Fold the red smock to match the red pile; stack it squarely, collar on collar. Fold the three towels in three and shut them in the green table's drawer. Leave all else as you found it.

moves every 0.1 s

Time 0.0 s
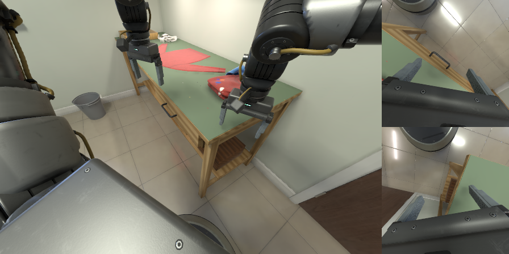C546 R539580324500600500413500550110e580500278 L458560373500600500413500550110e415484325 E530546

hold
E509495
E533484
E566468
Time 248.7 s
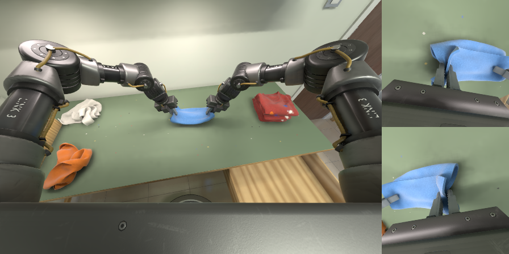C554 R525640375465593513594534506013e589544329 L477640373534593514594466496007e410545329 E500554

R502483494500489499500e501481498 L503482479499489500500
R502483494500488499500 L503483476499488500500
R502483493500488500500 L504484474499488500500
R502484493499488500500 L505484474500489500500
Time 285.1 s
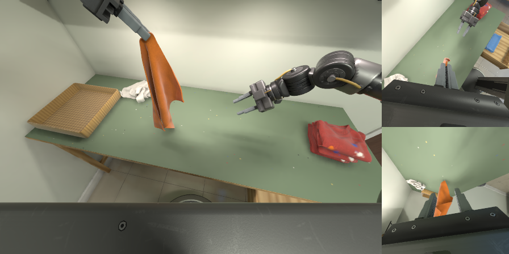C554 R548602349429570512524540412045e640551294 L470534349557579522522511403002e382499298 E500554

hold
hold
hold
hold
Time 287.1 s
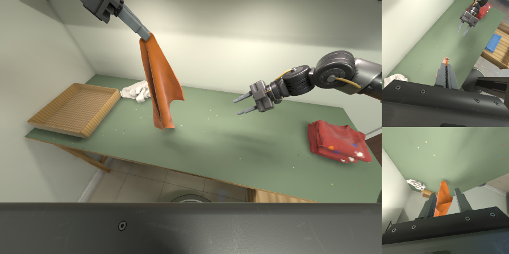C554 R548602349429570512524540412045e640551294 L470534349557579522522511403002e382499298 E500554

R488496499498506504505
R477492499496511508510
R470490498494514510500e498508503
R470490498494514510500e497507504
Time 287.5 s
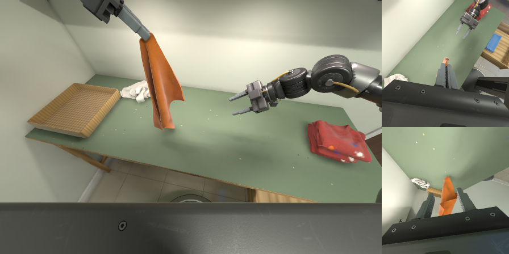C554 R541600349426564517511537408055e640553294 L470534349557579522522511403002e381499298 E500554

R470491498494514510500e496506505
R470491499494514511500
R470490499494514511500
R470490499494514510500
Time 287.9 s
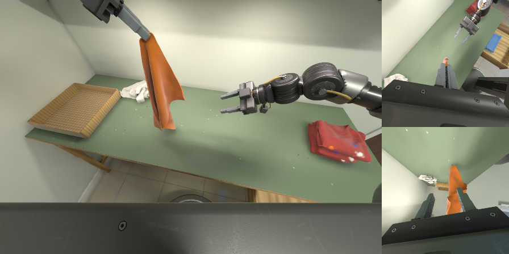C554 R530596348421556527488529405055e638556297 L470534349557579522522511403002e382499298 E500554

R470490498494514510500
R470491499494514510500
R469491499495514510500
R470491499495514510500
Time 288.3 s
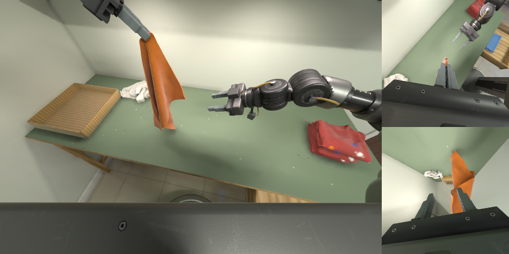C554 R518592348421548538467519407055e632560302 L470534349557579522522511403002e382499298 E500554

R470490499494514511500
R470490499494514511500
R471492499494515511500
R473494501495514509495e472506521
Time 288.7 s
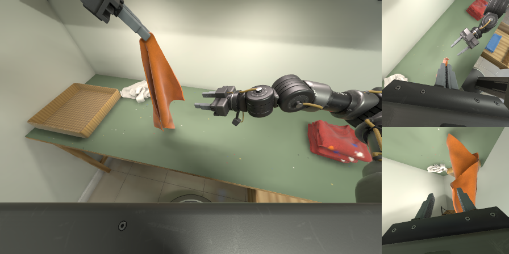C554 R506589348423540550448505415055e624564310 L470534349557579522522511403002e382499298 E500554

R475499505497509506500e475503519
R476502509e476505516
R479507511
R480508513500500500500
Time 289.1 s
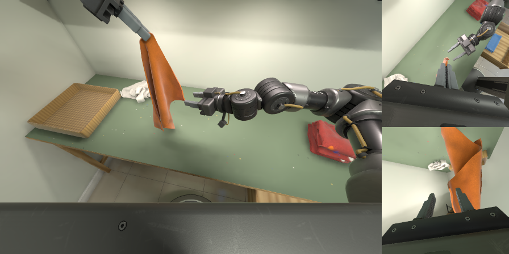C554 R497590351425537555441500419050e614567316 L471534349557579522522511403002e382499298 E500554

R481510513
R482509512
R488505508
hold
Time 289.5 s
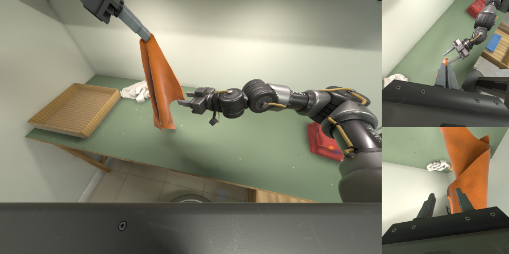C554 R490593355425538554441500419050e608570319 L471535349557579522522511403002e382499298 E500554

R500500500
hold
hold
hold
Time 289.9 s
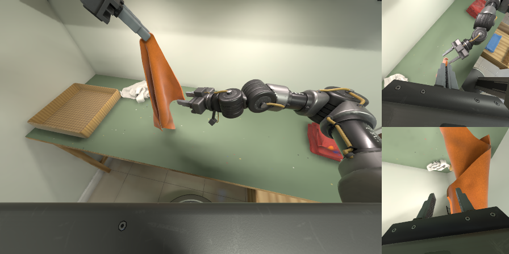C554 R490593355425537555441500419050e607571319 L470534349557579522522511403002e381499298 E500554

R500500500500500500490
R500501500500500500480
R500501499
R500501499500500500481
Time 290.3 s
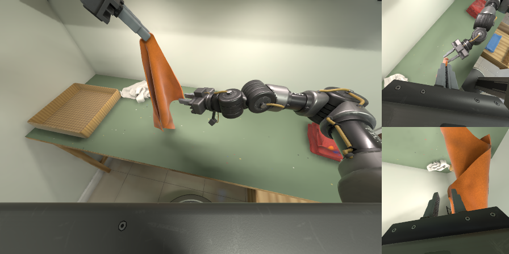C554 R490593355425538555441500419023e607571319 L470535349557579522522511403002e382499298 E500554

hold
R499501499500500500490
hold
R500501499
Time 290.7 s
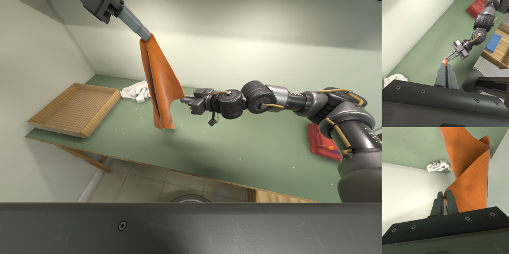C554 R490594355425538554441500419010e607571319 L470535349557579522522511403002e382499298 E500554

hold
R500501500500500500495
R500501500500500500495
hold
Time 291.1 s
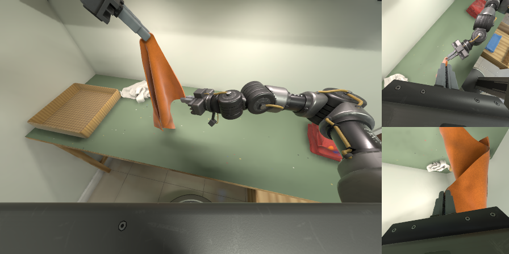C554 R490594355425538554441500419003e607572319 L470535349557579522522511403002e382499298 E500554

R500500499
hold
hold
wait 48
R505497498500499498500 L500500498500501500500
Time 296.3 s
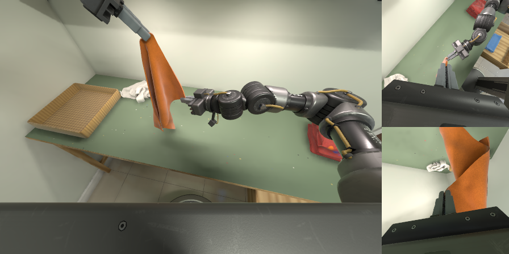C554 R490594355425538554441500419003e607572319 L470535349557579522522511403002e382499298 E500554

R511494497500498496500 L500501497
R516492496500497495500 L500501496501502500500
R517491494500496494500 L499502495502502501500
R519489494500495494500 L499502495502502501500
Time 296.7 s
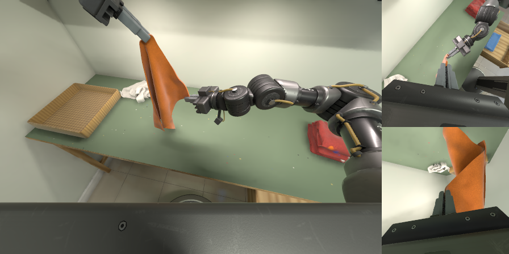C554 R495592353425542552444503417003e611565318 L470535347557579521520512403002e381499297 E500554

R520487494500495493500 L499502495501502501500
R521486493500495492500 L499502495501502501500
R521484492500494491500e514465494 L499503494502502501500
R521482492500494491500e513464493 L499503494502503501500
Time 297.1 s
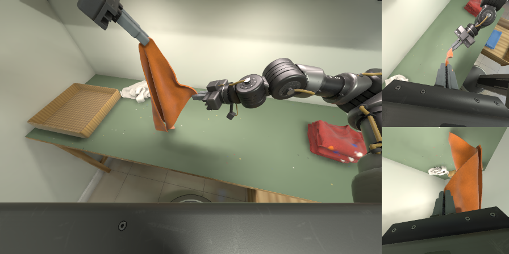C554 R503586351427549547451509413003e617554316 L470536345557579521517514402002e380500297 E500554

R521481491500494491500e512465491 L499503493502503501500
R521480491500494490500 L499503493502503501500e498499494
R522479491500493490500 L499503493502503501500
R521477491501493490500 L499502493502503502500
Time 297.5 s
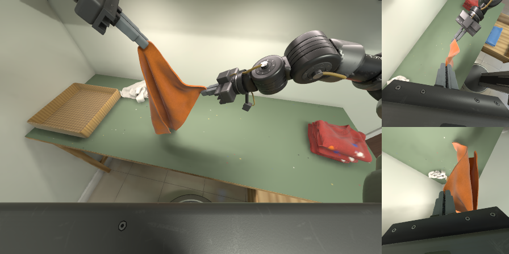C554 R511578347430558541460515410003e622540312 L470537343557580521513517402002e378499295 E500554

R521477490500493489500 L499503492502503501500
R519476490500493489500 L499503492502503501500
R518475490500493489500 L498503493502503501500
R516474491500493490500 L498503493502503502500
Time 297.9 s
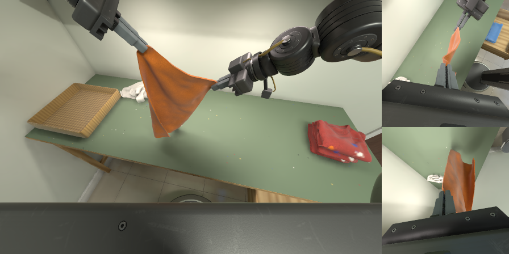C554 R519569343435568535471520406003e624529307 L469538340556580521509519402002e377499294 E500554

R515474491500493490500 L499503493502503502500
R513474490500493490500 L500503493502503501500
R511474490500494490500 L499503493502502501500
R509474491500494491500 L498503494502502501500
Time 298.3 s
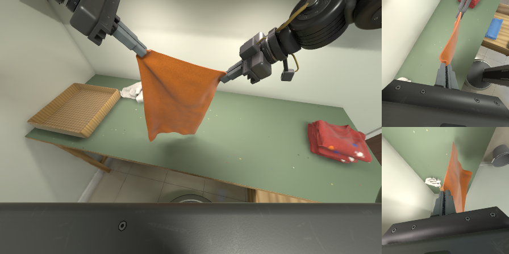C554 R524559340442576529482523404003e623518304 L469540338555581521506522403002e376500293 E500554

R508475491500494491500e493472492 L498503494502502501500
R507476492500494492500e492473492 L499503494502503501500
R505477493501495492500 L500502494
R504479493501496493500 L499502495501502501500
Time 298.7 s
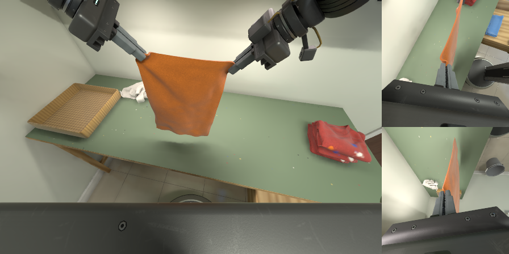C554 R527550337448582526492525404003e621509301 L468541335555581522503524403002e375500292 E500554

R502481493500496493500 L499502496501502501500
R502483494500496494500 L499502496501502501500
R501485495500497495500e491481492 L499502497
R501491497500498497500e495486493 L499501498
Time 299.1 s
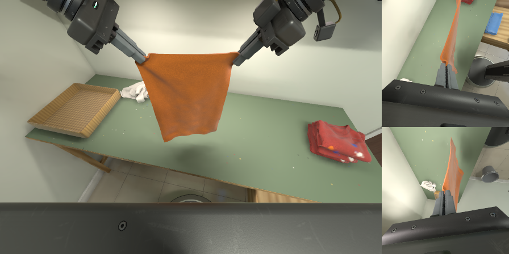C554 R528543334454586523499526403003e617501299 L468542334555581522501525403002e374500292 E500554

R501496498
hold
hold
hold
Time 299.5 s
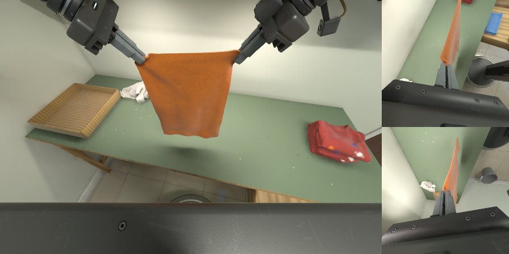C554 R528542334455586523500526403003e616500298 L468542334555581522501525403002e374500292 E500554

hold
hold
L499500499
L499500500
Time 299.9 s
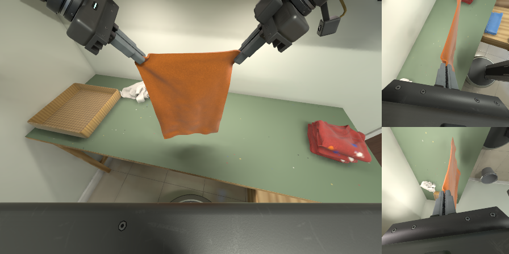C554 R528542334455586523500526403003e616500298 L468542334555581522501525403002e374500292 E500554

L499500500
hold
hold
hold
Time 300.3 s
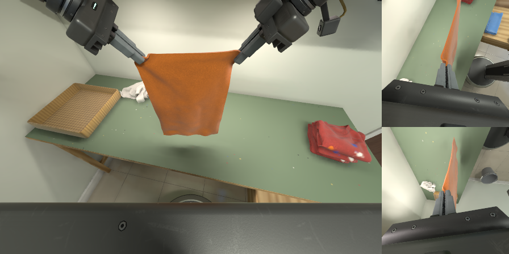C554 R528542334455586523500526403003e616500298 L468542334555581521501525403002e374501292 E500554

hold
hold
hold
hold
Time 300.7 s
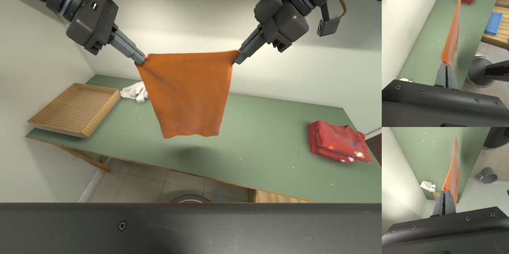C554 R528542334455586523500526403003e616500298 L468542334555581521501525403002e374501292 E500554

hold
hold
hold
hold
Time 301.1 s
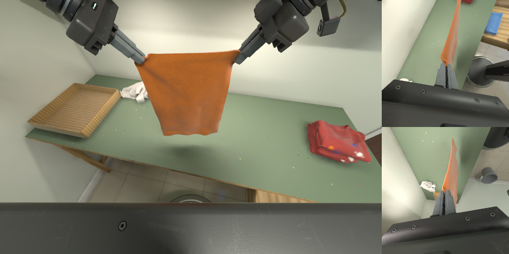C554 R528542334455586523500526403003e616500298 L468542334555581522501525403002e374501292 E500554

hold
hold
hold
hold
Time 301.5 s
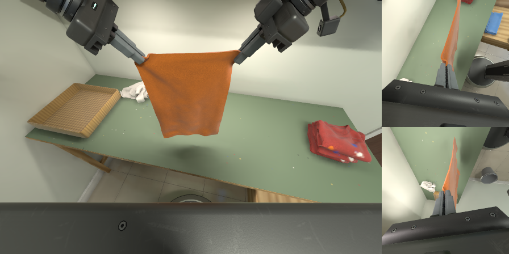C554 R528542334455586523500526403003e616500298 L468542334555581522501525403002e374501292 E500554

hold
hold
hold
hold
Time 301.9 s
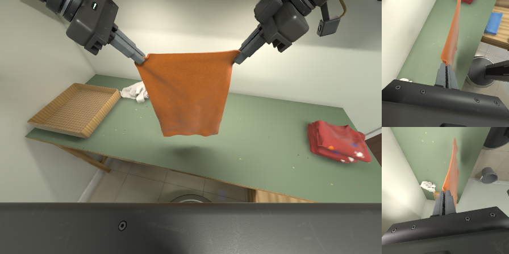C554 R528542334455586523500526403003e616500298 L468542334555581521501525403002e374501292 E500554

hold
hold
hold
hold
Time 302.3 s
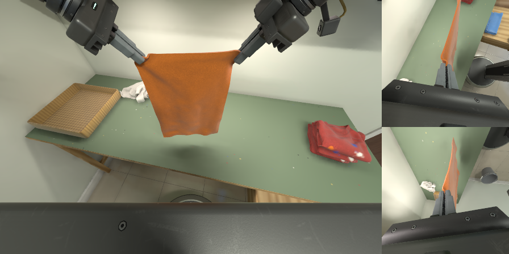C554 R528542334455586523500526403003e616500298 L468542334555581522501525403002e374501292 E500554

R500502495 L499502494501500501500
R501504489501499501500 L499504489502500502500
R501505485502499502500 L499505485502500502500
R501504484 L499505485502500502500
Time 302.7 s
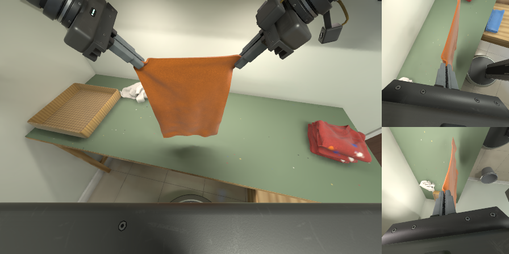C554 R528544330453585524500527404003e618501297 L468544330553581523500527404002e373500291 E500554

R501505485501499502500 L500505485501500502500
R501505486501499502500 L499505486501500502500
R501506487501499502500 L499506487501499502500
R501507487501500502500 L499507487501499502500
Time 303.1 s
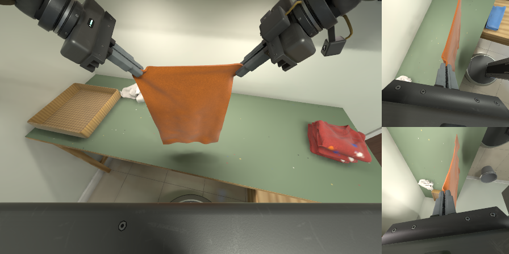C554 R528546324451583525500529404003e622503296 L467546324551582525501529404002e372500289 E500554

R501508488 L499508488501500502500
R501510489 L499510489
R501512492 L499512492
R501513494 L499513494
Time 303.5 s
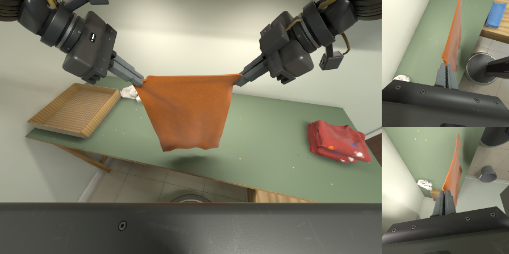C554 R529550321450583526500529404003e624505295 L467550321550583525500529404002e371501289 E500554

R501514498499499500500 L499514498499500501500
R501516500498499500500 L500516500498500501500
R501518504497500500500 L500518504497500500500e500507506
R501519508497500500500 L499519508497500500500
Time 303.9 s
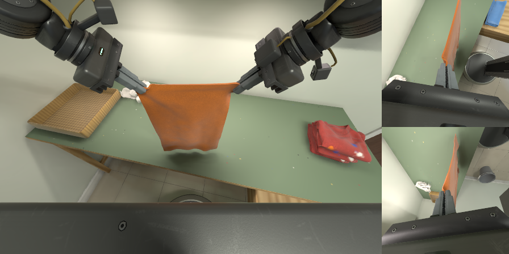C554 R529556321450583523500527404003e624508297 L467556321550583523500527404002e371503291 E500554

R500521512496500499500 L499521513496500501500
R500523516494500498500e495511512 L499523516495499502500
R501524520494501497500 L499525520494499503500
R501525522494501497500 L499525522494499503500
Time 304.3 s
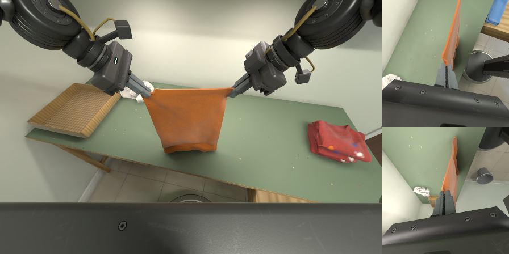C554 R529565327452586517500520402003e622513302 L467565327548586518500520402002e373507296 E500554

R501524522495501498500 L499525522495500503500
R501524521 L499524522497500502500
R501523521498500499500 L499524521498500502500
R501522520498500498500 L499523521498500502500
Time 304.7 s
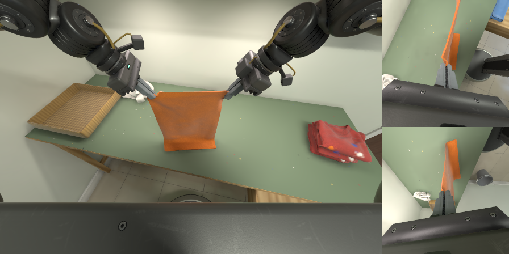C554 R528574336454588514500515401003e620518307 L467574335546588514500516401002e376512303 E500554

R501522521498500498500 L499523521498500502500
R500523521498501498500 L499523521498499502500
R500523521498501499500 L499523521498499502500e509509512
R501523521498501499500 L499523521498500502500e510509512
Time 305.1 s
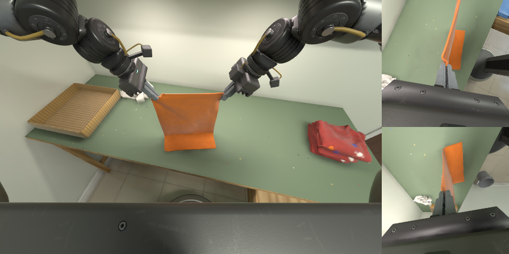C554 R528583343455589511500513401003e617523312 L467583343544589511500513401002e380516308 E500554

R502523521498500499500 L500523521498500501500e510510512
R501523521498500498500 L500523521498500501500
R500523521498500498500 L499523521498500502500
R500523522498500498500 L498523521498500502500
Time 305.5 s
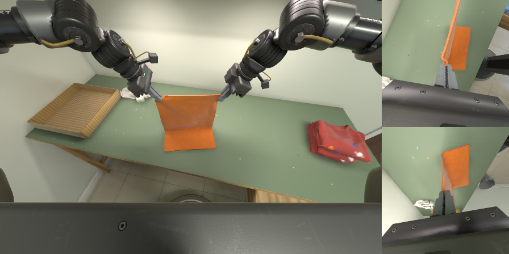C554 R528592351457590508500510400003e613528316 L467592351543590509500510400002e384521313 E500554

R501524522499500498500 L499524522499499502500
R501525523501501498500e488510509 L500526523500499502500
R501526523502501498500e487510509 L500526524501499503500
R501526524502501497500e487510509 L499526524502500503500
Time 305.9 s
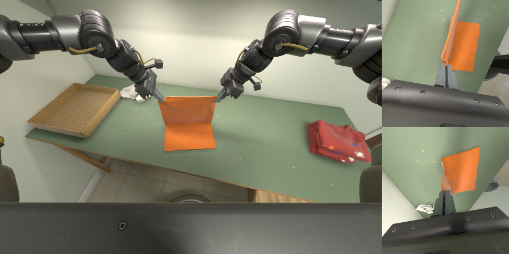C554 R529601360460591509500510401003e608532319 L467601360540591509500510400002e389525317 E500554

R501526524502500497500e485512510 L499527524502500503500
R501527524502500497500e486511509 L499528523502500503500
R500527524502501497500 L499527524502499503500
R501527523 L499527524502499503500
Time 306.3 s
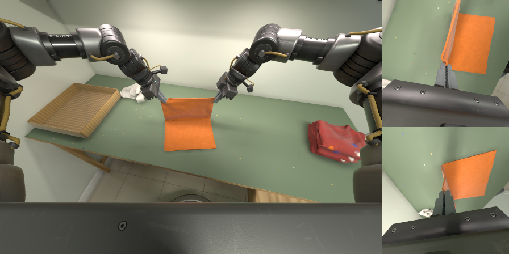C554 R528611369463592511500512401003e602536323 L467611369537592512500512401002e394531322 E500554

R501527523502500497500 L499527524502499503500
R501525522502500497500 L499526522501500503500
R500517515 L499517515501500502500
hold
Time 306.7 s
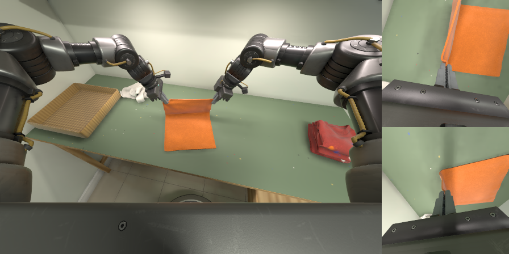C554 R528619376466593512501513401003e597541326 L467619376535593513500514401002e400536325 E500554

R501501501
hold
hold
hold
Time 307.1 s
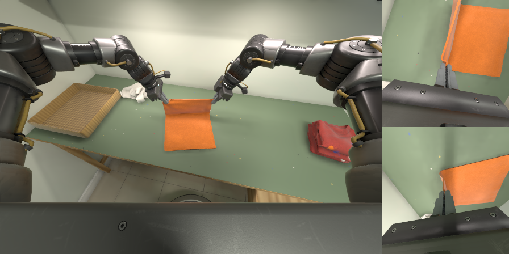C554 R528619376466593513500514401003e596541326 L467619376535593513500514401002e400536325 E500554

hold
R501500500
hold
hold
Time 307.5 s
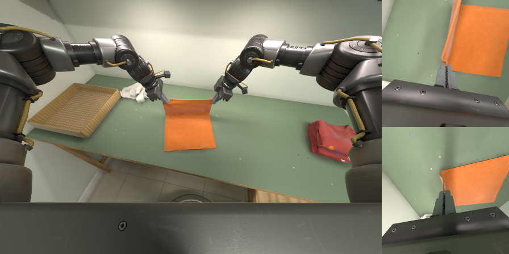C554 R528619376466593513500514401003e596541326 L467619376535593513500514401002e400536325 E500554

hold
hold
R500507496503500499500 L499508494503500499500
R500514493507501498500 L499515487507501497500
R500519490509501497500 L499520482509501495500
